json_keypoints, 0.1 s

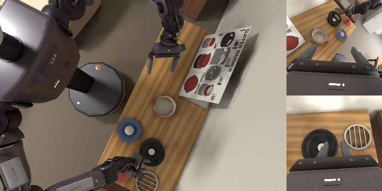R 633 -232 104, 64 5 -77, 8 -100 0, 38. L 470 221 313, 20 -70 -68, -74 -57 36, 110. Camera 480 19 1099, -4 8 -100, 89 46 0
{"right": {"points": [556.4, -237.9, 196.3, 630.7, -203.1, 104.1, 635.4, -260.7, 104.2]}, "left": {"points": [445.2, 305.9, 394.1, 421.5, 184.6, 336.2, 517.7, 258.1, 288.8]}}

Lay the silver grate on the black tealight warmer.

{"right": {"points": [566.3, -285.1, 190.2, 642.2, -250.6, 99.2, 646.3, -308.2, 99.1]}, "left": {"points": [445.5, 305.4, 394.1, 421.9, 184.2, 336.0, 518.1, 257.8, 288.8]}}
